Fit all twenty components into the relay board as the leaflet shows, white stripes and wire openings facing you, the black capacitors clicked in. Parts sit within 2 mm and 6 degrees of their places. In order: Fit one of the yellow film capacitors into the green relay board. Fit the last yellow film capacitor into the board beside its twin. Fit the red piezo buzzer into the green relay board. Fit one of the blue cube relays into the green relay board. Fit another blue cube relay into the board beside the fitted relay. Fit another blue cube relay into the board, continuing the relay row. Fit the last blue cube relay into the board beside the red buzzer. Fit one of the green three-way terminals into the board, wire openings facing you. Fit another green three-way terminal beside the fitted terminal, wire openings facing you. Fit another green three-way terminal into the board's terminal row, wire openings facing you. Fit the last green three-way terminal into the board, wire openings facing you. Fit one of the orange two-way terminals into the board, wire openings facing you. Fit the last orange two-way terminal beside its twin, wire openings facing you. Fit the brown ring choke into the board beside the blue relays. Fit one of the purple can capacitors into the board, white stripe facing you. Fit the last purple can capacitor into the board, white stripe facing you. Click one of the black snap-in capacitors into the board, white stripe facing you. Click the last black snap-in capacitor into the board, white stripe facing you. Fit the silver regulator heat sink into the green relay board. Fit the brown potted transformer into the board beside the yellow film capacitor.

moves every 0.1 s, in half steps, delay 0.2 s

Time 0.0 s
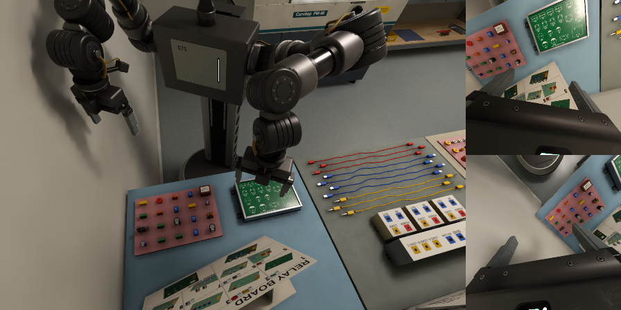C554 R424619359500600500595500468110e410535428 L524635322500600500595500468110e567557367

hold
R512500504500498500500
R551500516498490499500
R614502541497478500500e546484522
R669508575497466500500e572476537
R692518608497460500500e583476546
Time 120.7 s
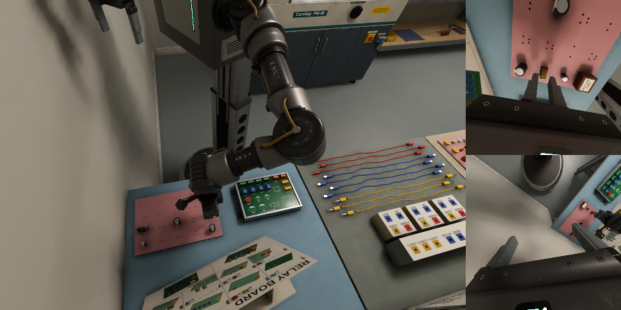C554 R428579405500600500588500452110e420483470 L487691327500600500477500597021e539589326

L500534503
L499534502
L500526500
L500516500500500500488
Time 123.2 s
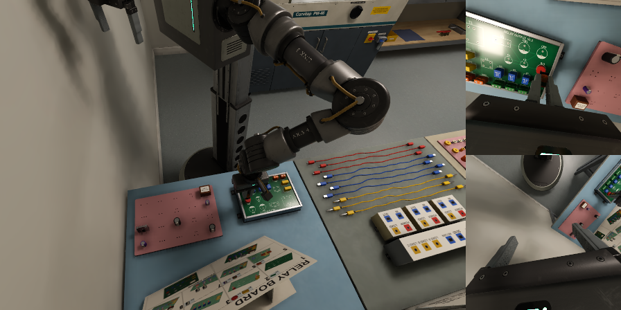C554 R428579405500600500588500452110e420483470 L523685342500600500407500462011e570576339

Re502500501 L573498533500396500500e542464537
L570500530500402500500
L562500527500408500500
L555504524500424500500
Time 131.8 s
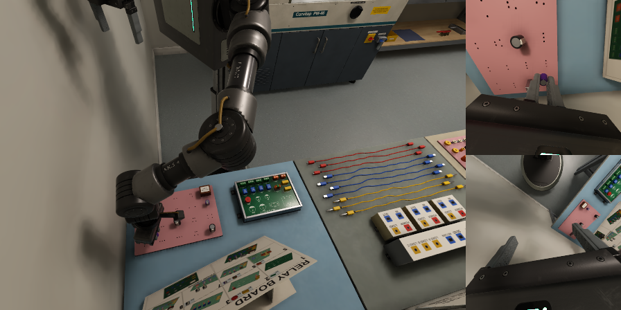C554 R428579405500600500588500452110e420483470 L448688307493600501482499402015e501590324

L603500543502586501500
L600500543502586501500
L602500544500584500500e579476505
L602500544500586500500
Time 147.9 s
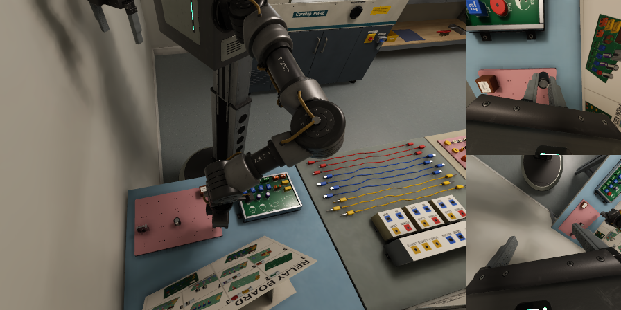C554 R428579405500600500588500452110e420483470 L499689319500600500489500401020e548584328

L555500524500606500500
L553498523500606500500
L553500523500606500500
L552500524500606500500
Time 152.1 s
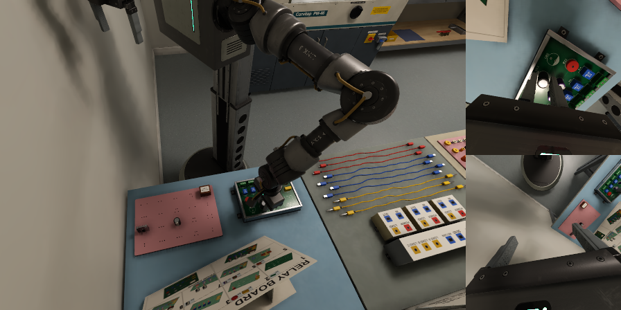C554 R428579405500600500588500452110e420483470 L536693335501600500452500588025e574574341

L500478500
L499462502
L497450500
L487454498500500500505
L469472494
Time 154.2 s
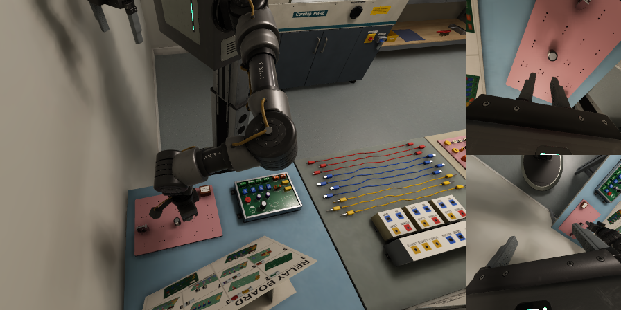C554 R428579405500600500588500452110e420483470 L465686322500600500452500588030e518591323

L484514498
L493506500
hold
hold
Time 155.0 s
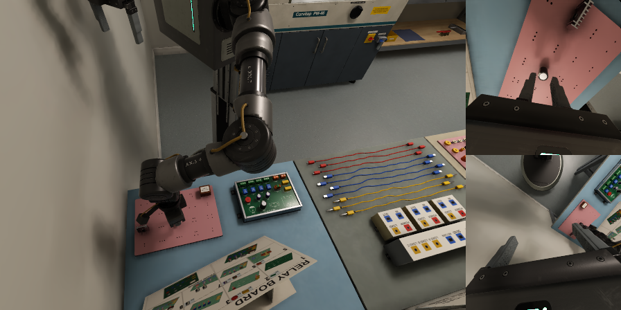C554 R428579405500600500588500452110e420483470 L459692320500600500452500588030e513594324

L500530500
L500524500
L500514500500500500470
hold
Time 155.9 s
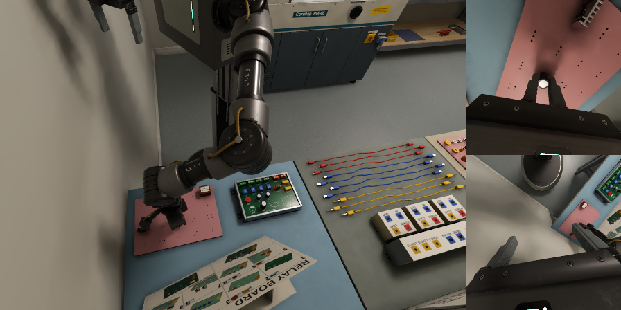C554 R428579405500600500588500452110e420483470 L459698320500600500452500588020e511598325

L506454502500490500500
L516450505500480500500
L531464506500460500500
L546484509500440500500
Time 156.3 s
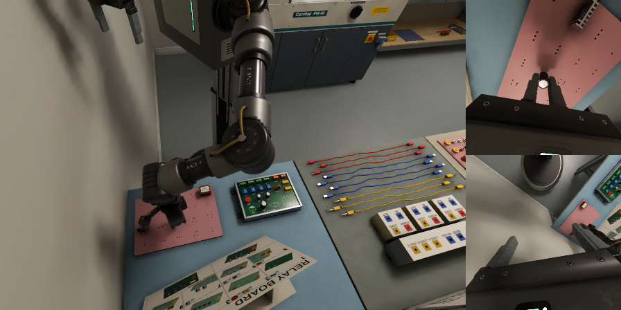C554 R428579405500600500588500452110e420483470 L460692320500600500448500586020e515594324

L563498513501418498500
L573500513500402500500
L578500516500396500500
L580500517500394500500e574488511
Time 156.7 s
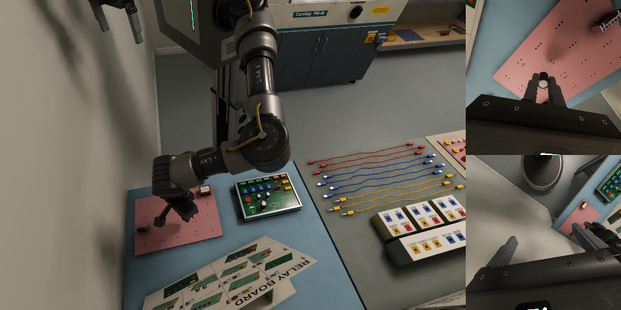C554 R428579405500600500588500452110e420483470 L470688322500600500416500554020e527593325

L578500516500394500500
L579500515502392501500
L579500515502392501500
L579500515501394498500
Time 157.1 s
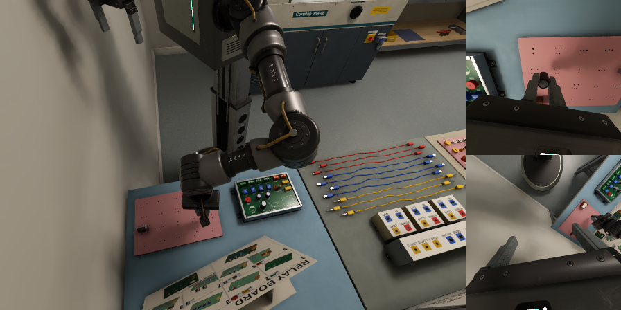C554 R428579405500600500588500452110e420483470 L484689325500600499400500492020e538592327

L579500515501394498500
L578500516500394500500
L580500517500392500500
L578500516500396500500
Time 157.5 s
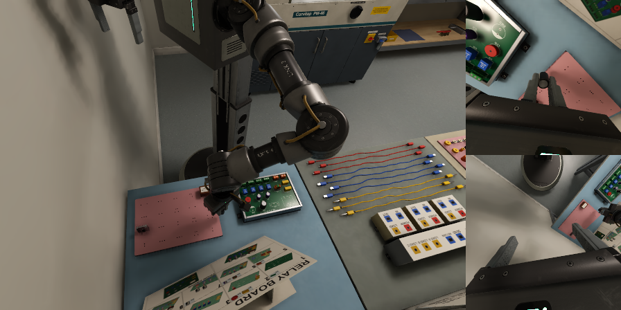C554 R428579405500600500588500452110e420483470 L502689328500600500440500420020e556587332

L572498514500402500500
L568498513500408500500
L554500511502424501500
L544502508502440501500
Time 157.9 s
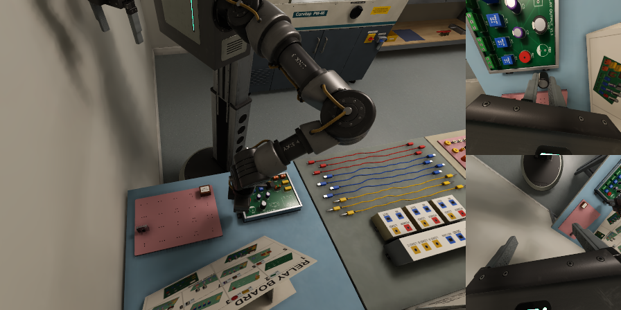C554 R428579405500600500588500452110e420483470 L516689331500600500500500400020e565582336

L529506505500460500500
L519510504500474500500
L508510503500488500500
L502508501
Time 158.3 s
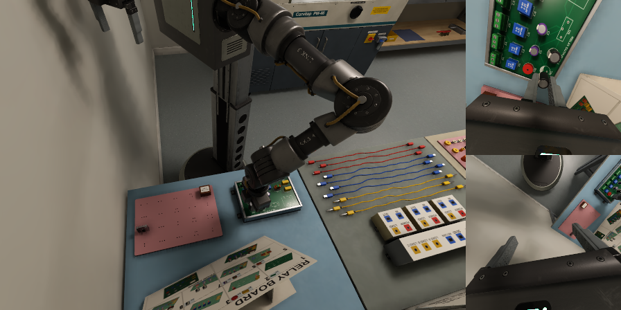C554 R428579405500600500588500452110e420483470 L526689333500600500542500409020e570577339

hold
hold
hold
hold
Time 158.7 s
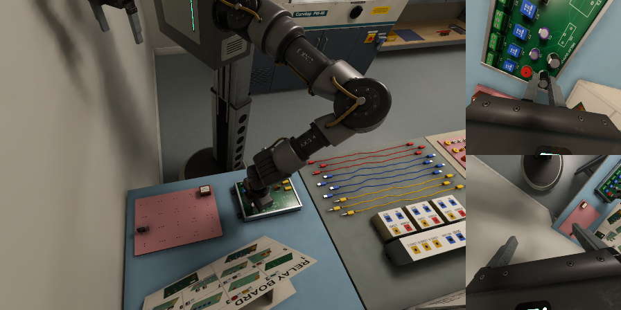C554 R428579405500600500588500452110e420483470 L527691333500600500547500412020e570577339

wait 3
L499502502
L499504502
L500508500
L500510500
L500514500
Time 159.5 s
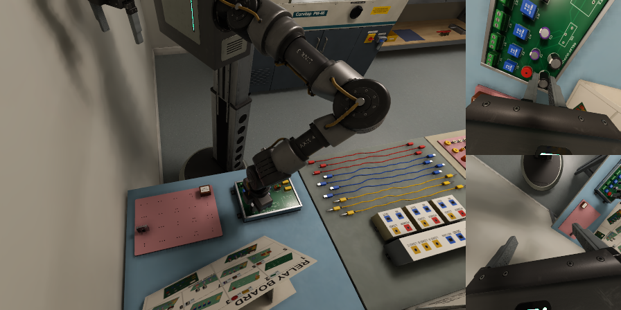C554 R428579405500600500588500452110e420483470 L527692333500600500547500412020e570578339

L500520500
L500528500
L500534500
hold
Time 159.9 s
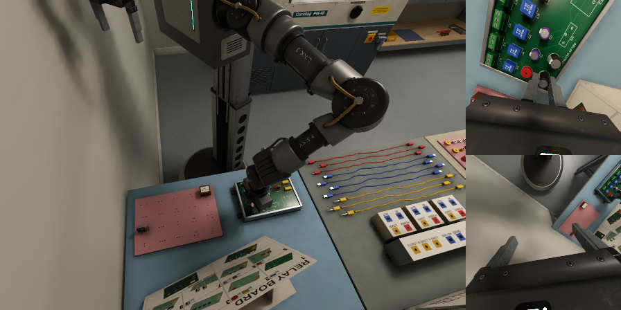C554 R428579406500600500588500452110e420483470 L527692333500600499547500412020e570578339

L500532500
L500524500
L500516500
L500510500502500501500
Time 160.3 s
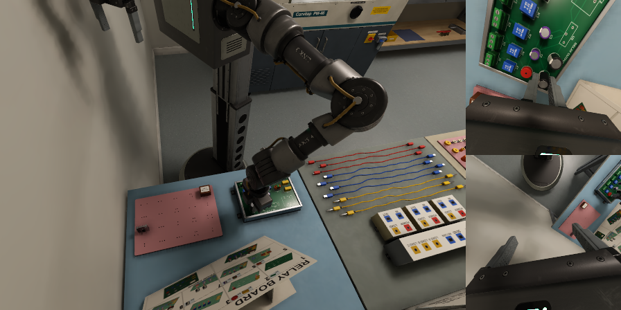C554 R428579406500600500588500452110e420483470 L526692333500600499547499412020e570579339

L500506500
L500504500
hold
hold
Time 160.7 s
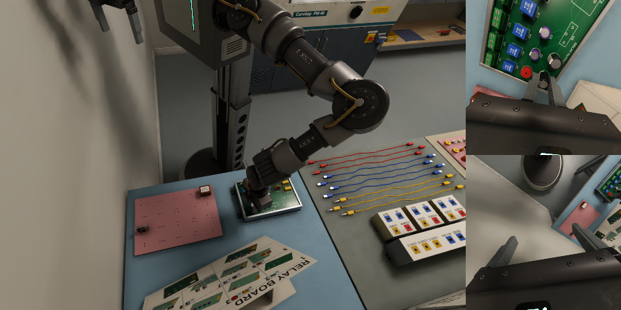C554 R428579405500600500588500452110e420483470 L526692333500600500547500412020e570578339

L500510500
L500516500
L500522500
L500530500
L500534500
L500538500
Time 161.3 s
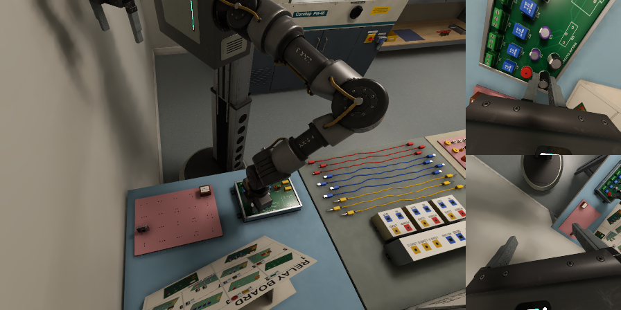C554 R428578406500600500588500452110e420482470 L526692333500600499547499412020e570578339

L502540501
L502536501
L503524500
L503514500
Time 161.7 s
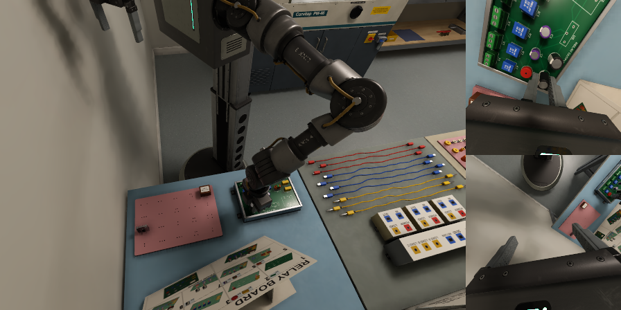C554 R428579407500600500588500452110e420483470 L526692333500600498548498412021e570579339

L502506501
L502502501
L502500501
hold
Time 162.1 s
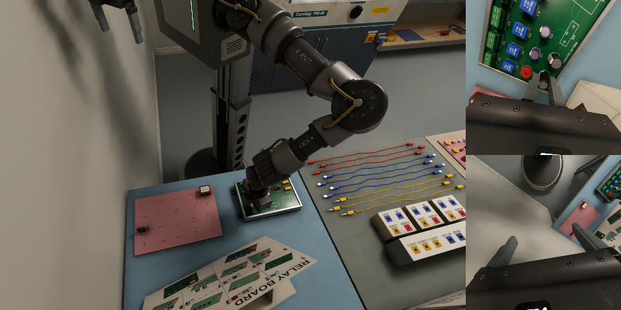C554 R428579405500600500588500452110e420483470 L526692333499600500547500412020e570579339

hold
hold
hold
hold
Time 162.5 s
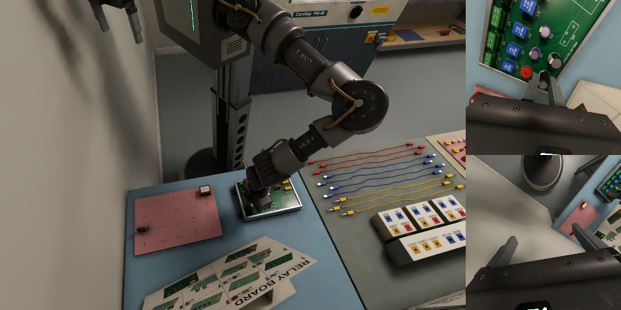C554 R428579405500600500588500452110e420483470 L526692333499600500547500412020e570579339

hold
L503502500
hold
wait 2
L503498500
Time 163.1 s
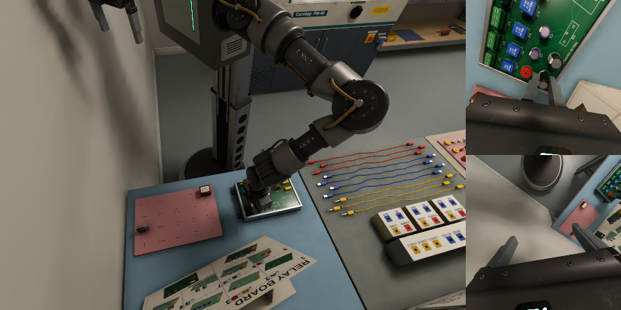C554 R428579405500600500588500452110e420483470 L526692333499600500547500412020e570578339

L503496500
L503494500
hold
hold
hold
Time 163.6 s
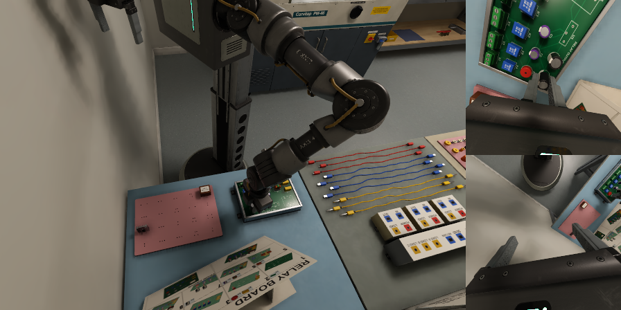C554 R428579405500600500588500452110e420483470 L526692333499600500547500412020e570578339

hold
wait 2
L499500502
hold
hold
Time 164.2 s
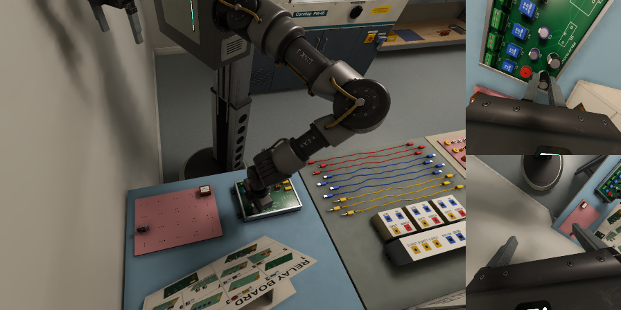C554 R428579405500600500588500452110e420483470 L527692333499600500547500412020e570578339

hold
L497500500496498509500
L497502500491498516500
L500502500492498514500
L500502500
L498506499
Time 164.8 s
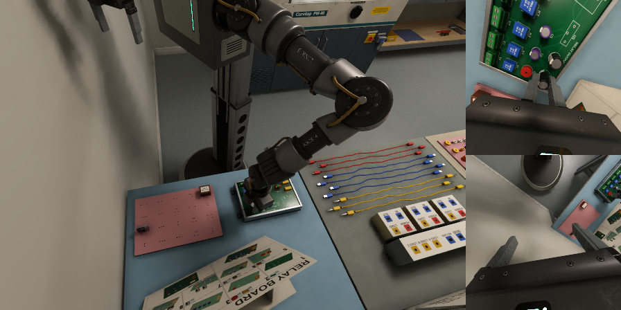C554 R428579405500600500588500452110e420483470 L526692333493600496548500412020e572576340

L498510499
L498514499
L500522500
L500528500
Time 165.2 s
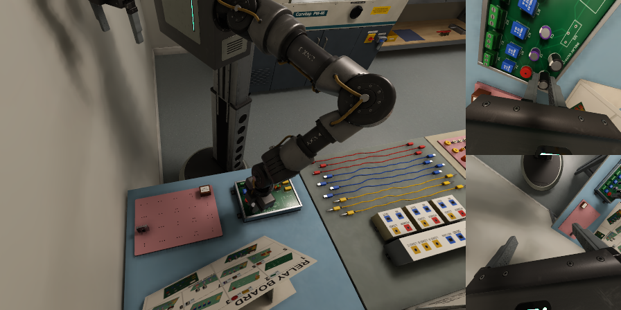C554 R428579405500600500588500452110e420483470 L526693333492600495548500413020e573575340

L500532500
L500524500
hold
L500516500
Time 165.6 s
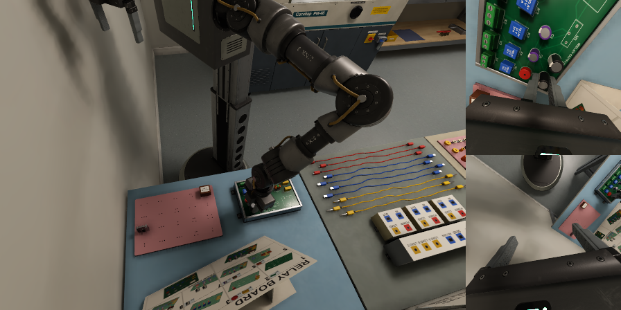C554 R428579406500600500588500452110e420483470 L526694333491599495549500413020e572576340

L500508500
L500502500
L500498500
hold
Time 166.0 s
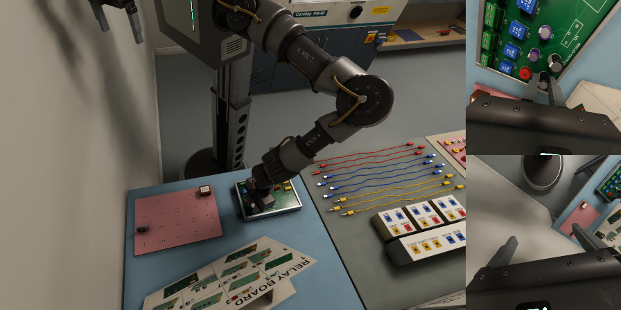C554 R428579405500600500588500452110e420483470 L526694333491599495549500413020e572576340

hold
hold
hold
L499498502
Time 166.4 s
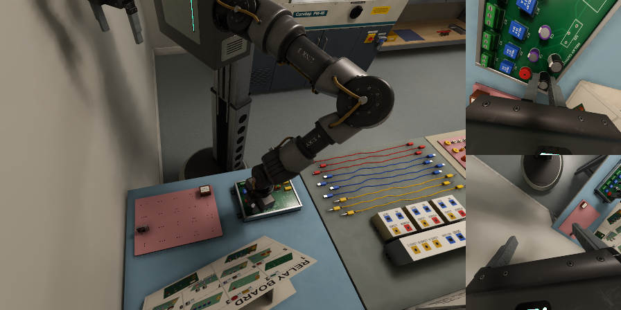C554 R428579405500600500588500452110e420483470 L526694333491600495548500413020e572576340

L499498502501500498510
L499498502501500498505
hold
L500500500500500500500
L500500500
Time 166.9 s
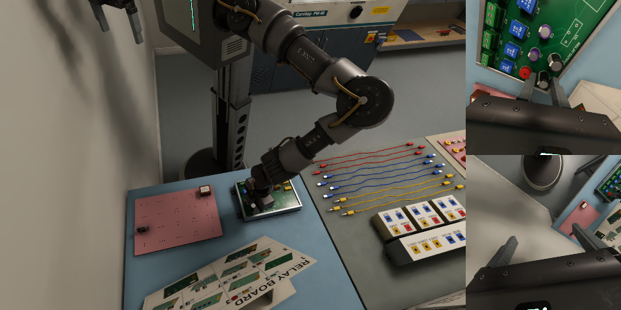C554 R428579405500600500588500452110e420483470 L526694333492600496548500412030e572576340

hold
hold
hold
L500492500
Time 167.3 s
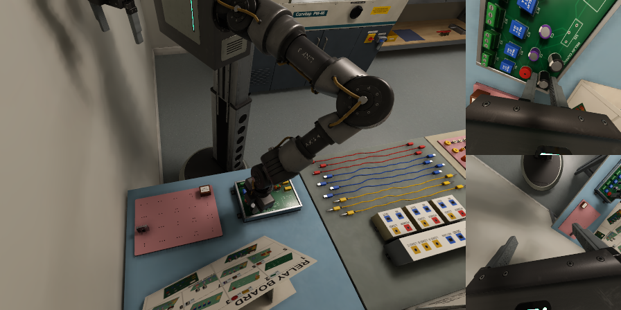C554 R428579405500600500588500452110e420483470 L526694333492600496548500412025e572576340

L500478500
L500464500
L499456502
L494462501500500500496
L484478498
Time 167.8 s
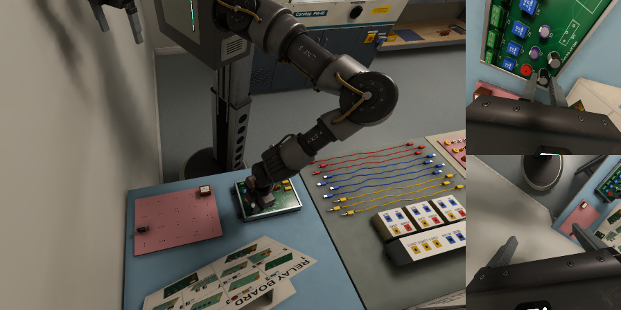C554 R428579405500600500588500452110e420483470 L526690333492600496548500413025e573574341

L468494493500502500500
L444500488500506500500
L422502484500506500500
L403502479501508498500e436552462
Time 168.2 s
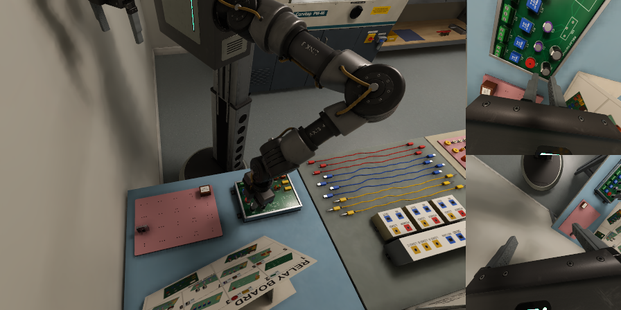C554 R428579405500600500588500452110e420483470 L522685332492600496548500412021e572574340

L391500478501508498500e423556459
L385498476500510500500e410552460
L387500480500510500500
L387500477498510499500
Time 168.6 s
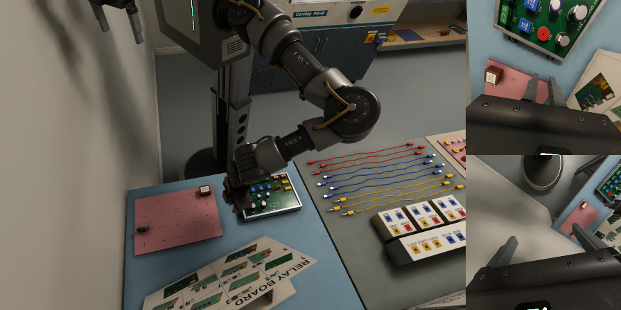C554 R428579405500600500588500452110e420483470 L505685328492600496543500410021e562582334

L388500478500508497500
L388500478501508498500
L387498477500510500500
L388500478498510499500
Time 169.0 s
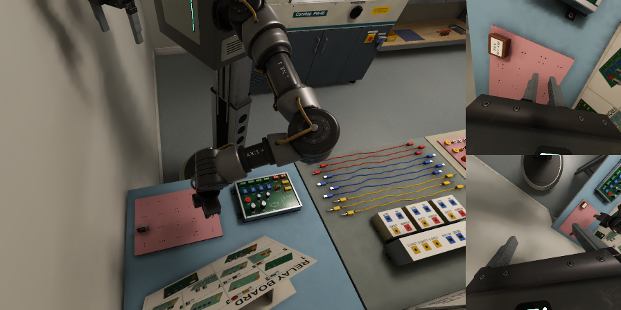C554 R428579405500600500588500452110e420483470 L482685324492600497537500407021e543591328

L387500477498510499500
L388500478500508500500
L393500479500508500500
L399506481498508499500
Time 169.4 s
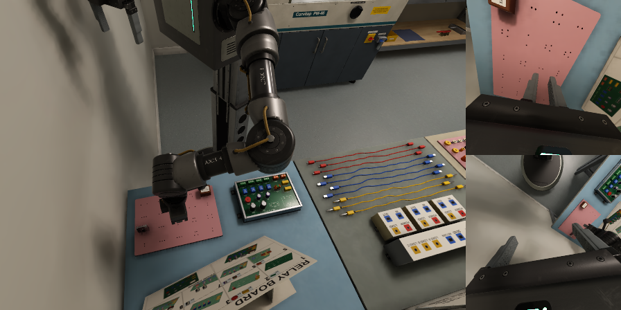C554 R428579405500600500588500452110e420483470 L457685319493600498530500405021e516597325

L410514482498508499500e403502512
L430526487500506500500e418506516
L448528489499504502500
L469522494
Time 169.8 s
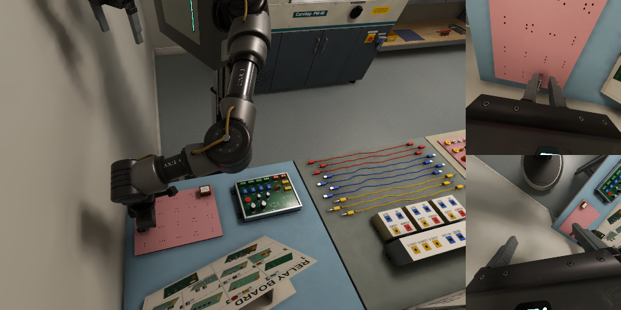C554 R428579405500600500588500452110e420483470 L439686315493600499525500403021e500598327

L485512496
L494506498
hold
hold
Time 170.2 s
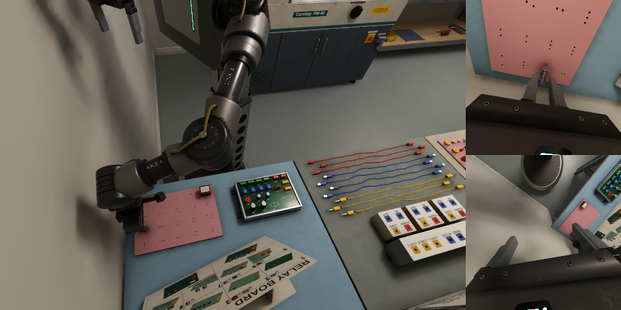C554 R428579405500600500588500452110e420483470 L431691314493600498523500403021e490600330

hold
L500510500
L500522500
L500532500
L500534500
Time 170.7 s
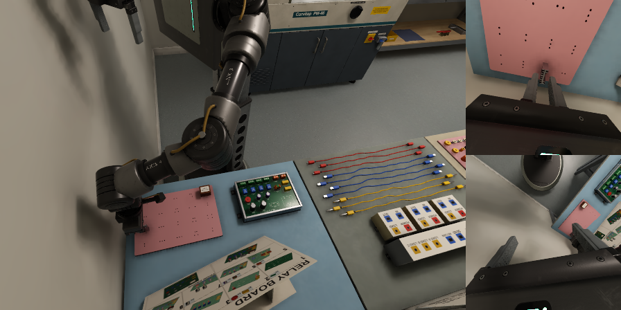C554 R428579405500600500588500452110e420483470 L431692314493600498524500403021e490600330

L500526500
L500514500500500500487
L500504500
hold
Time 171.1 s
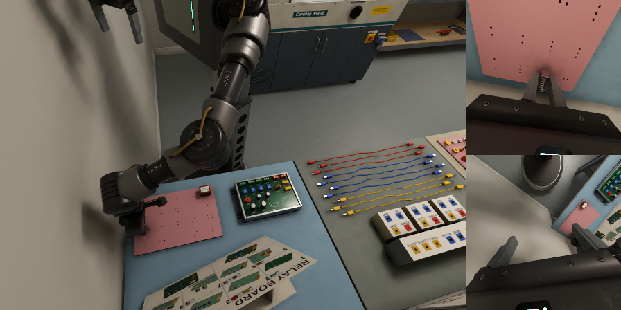C554 R428579405500600500588500452110e420483470 L431698314493600498524500403021e488604332

hold
hold
hold
L500498500
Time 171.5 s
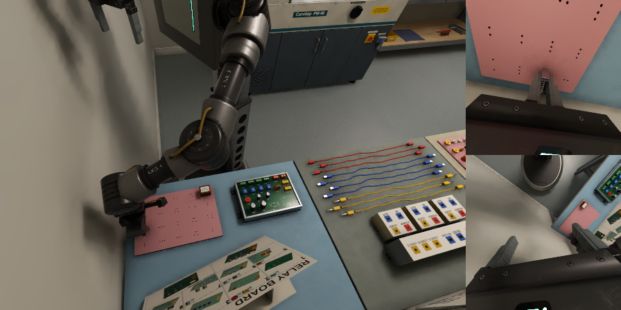C554 R428579405500600500588500452110e420483470 L431699314493600498524500403011e488604332

L500486500
L502468501500502500500
L510440503500508500500
L522422504500518500500
L543426510500534500500
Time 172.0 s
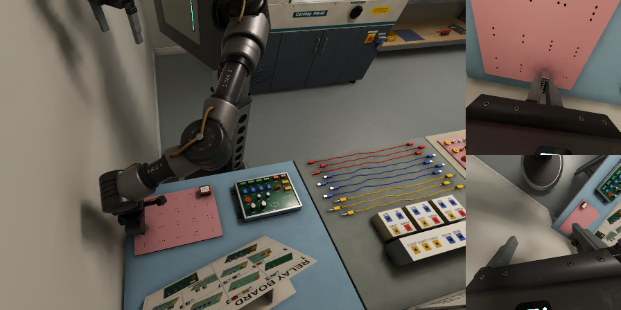C554 R428579405500600500588500452110e420483470 L432693314493600498521500402011e491601330

L564446515501550498500e569452472
L587472521501566498500e582454474
L600490523501578498500e593464483
L611500526500584500500e600476490
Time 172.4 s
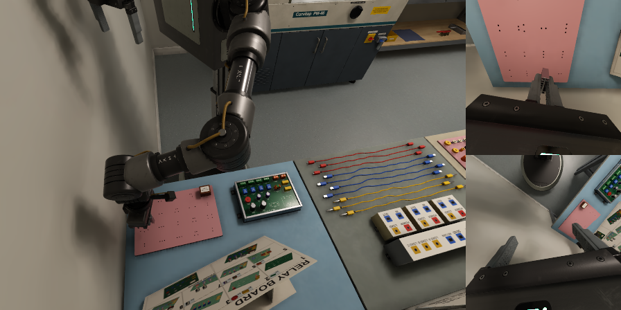C554 R428579405500600500588500452110e420483470 L441681316492600500496499400011e500594325

L611500526502584501500
L612500524501586498500
L612500524501586498500
L609500525500586500500
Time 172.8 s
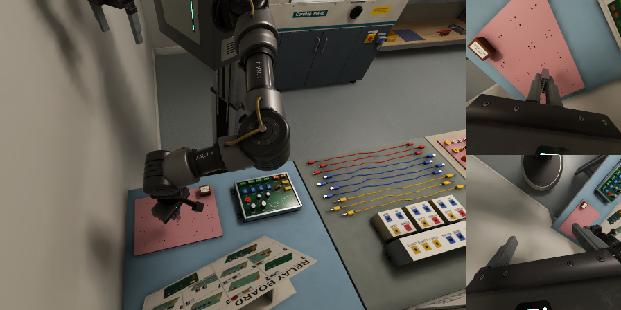C554 R428579405500600500588500452110e420483470 L463681321494600504441500419011e520588323

L609500525500586500500
L612500524500586500500
L610500523501586498500
L610500523501586498500
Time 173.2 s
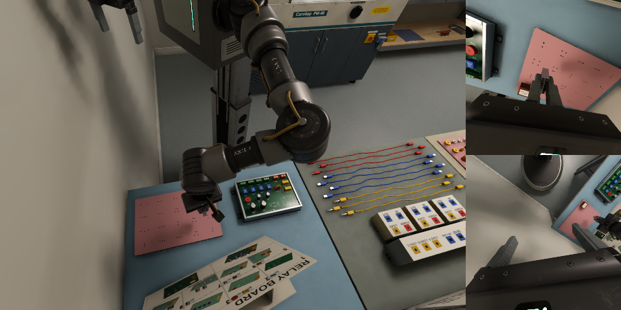C554 R428579405500600500588500452110e420483470 L488681326498600507403500474011e543583326

L610500523500586500500
L612500524500586500500
L610500523500586500500
L610498523500586500500
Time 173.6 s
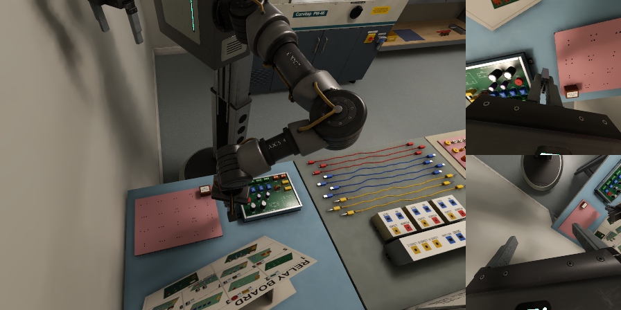C554 R428579405500600500588500452110e420483470 L508681330502600507404500526011e555580330

L609498522500586500500
L604500521500582500500
L593502520500574500500
L576512515500562500500
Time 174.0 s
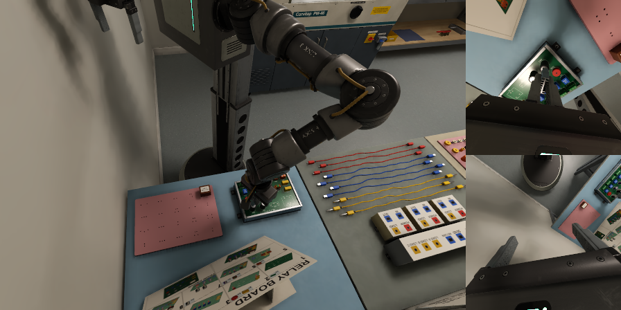C554 R428579405500600500588500452110e420483470 L530681334505600504435500576011e571573339

L560526513500550500500
L540538507500534500500
L526542505500520500500
L512534501500510500500
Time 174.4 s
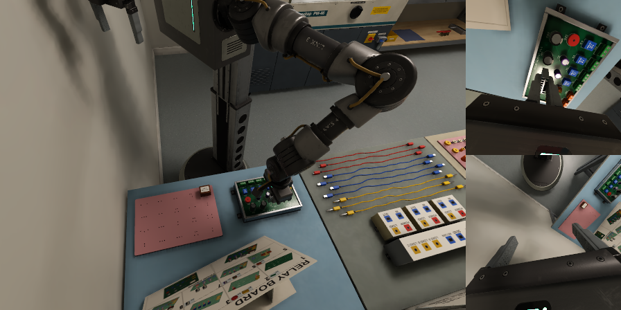C554 R428579405500600500588500452110e420483470 L546686337507600502473500596011e579568346

L503520500
L499510502500500500500
L499504502
hold
